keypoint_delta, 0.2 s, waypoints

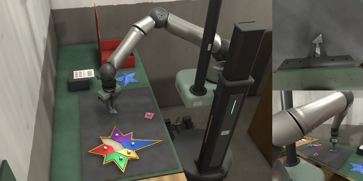R -127 931 1008, 0 100 0, 72 0 69, 14. Base. Camera 960, 0 63 78, 100 -1 0

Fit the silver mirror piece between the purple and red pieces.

R500493500510500509490500491 B500500500
